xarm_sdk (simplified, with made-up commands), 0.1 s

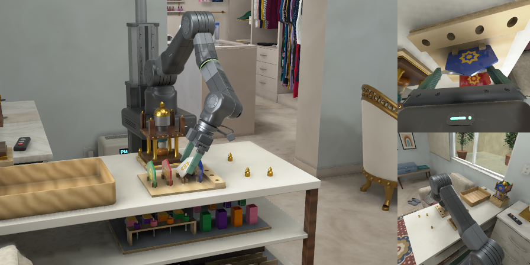R 682 -161 53, -12 -45 -88, 97 -26 0, 110. Base. Camera 2105 -822 564, -87 43 -25, 44 90 0
arm.set_servo_cartesian([682.1, -161.0, 53.0, -179.9, 27.9, 75.1])
arm.set_gripper_position(850)
base.move(0.0, 0.0, 0.0)

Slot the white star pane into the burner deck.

arm.set_servo_cartesian([681.7, -161.1, 52.5, -180.3, 27.7, 74.9])
base.move(-0.1, 0.0, 0.0)
